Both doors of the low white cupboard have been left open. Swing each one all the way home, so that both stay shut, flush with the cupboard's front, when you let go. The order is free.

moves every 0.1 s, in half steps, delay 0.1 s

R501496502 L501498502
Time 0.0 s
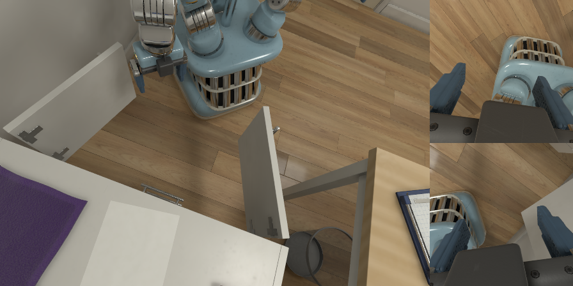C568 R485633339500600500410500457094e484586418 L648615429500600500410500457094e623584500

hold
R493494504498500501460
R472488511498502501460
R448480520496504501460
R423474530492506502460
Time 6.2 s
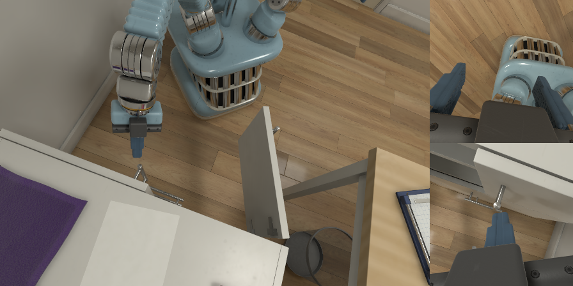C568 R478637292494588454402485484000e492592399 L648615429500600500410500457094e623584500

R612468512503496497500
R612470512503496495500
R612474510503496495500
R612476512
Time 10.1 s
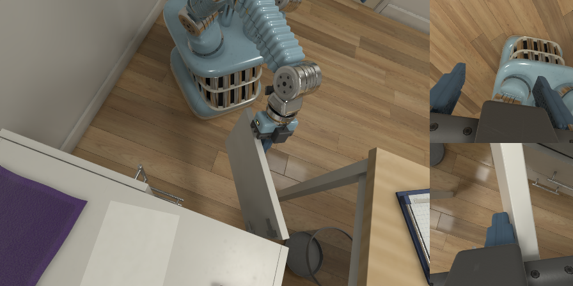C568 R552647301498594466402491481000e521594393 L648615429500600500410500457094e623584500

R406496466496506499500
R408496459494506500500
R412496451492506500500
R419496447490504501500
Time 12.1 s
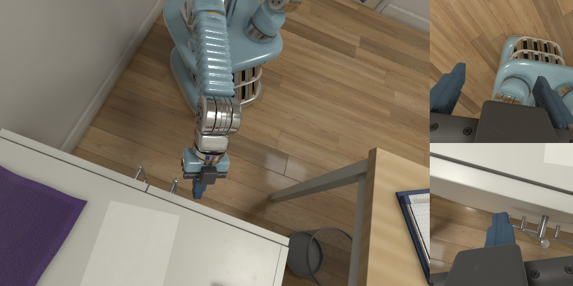C568 R512647270493586449401487492000e510604380 L648615429500600500410500457094e623584500

R515484543500500500540
R523472570500500500540
R528468586500500500540
R532462593500500500540
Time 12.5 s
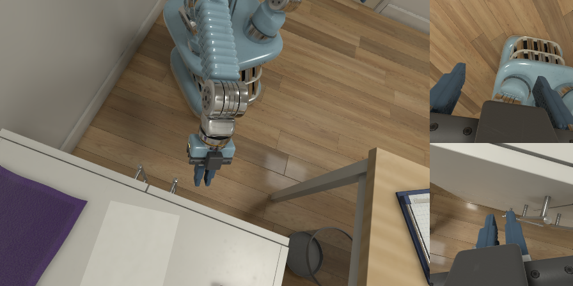C568 R514645278493586449401486492015e508597387 L648615429500600500410500457094e623584500

R533458595500500500540
R532456591502500499540
R527458582502500499536
R521466563
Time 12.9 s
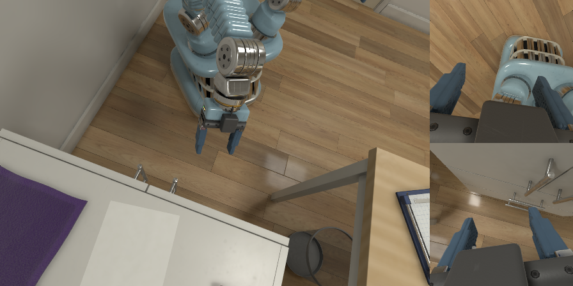C568 R521636298493585449401487492080e503588404 L648615429500600500410500457094e623584500

R514474546
R508484525
hold
hold
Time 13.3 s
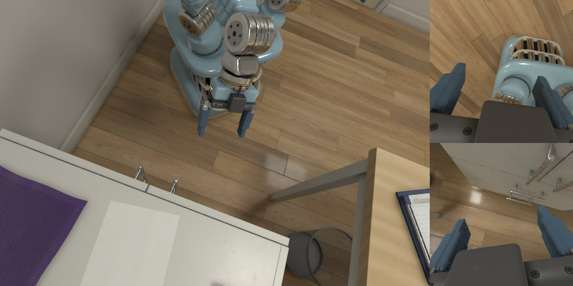C568 R524632306493586449401487492094e498586410 L648615429500600500410500457094e623584500

hold
hold
hold
hold
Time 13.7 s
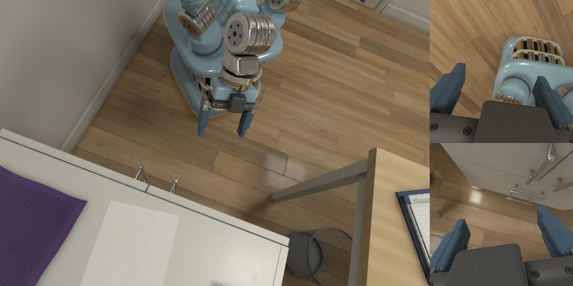C568 R524632306493586449401487492094e498586410 L648615429500600500410500457094e623584500

hold
hold
hold
hold
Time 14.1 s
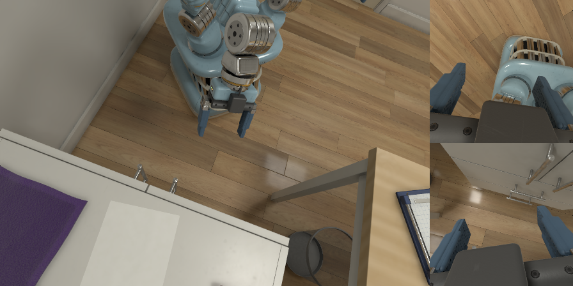C568 R524632306493586449401487492094e499586410 L648615429500600500410500457094e623584500

done
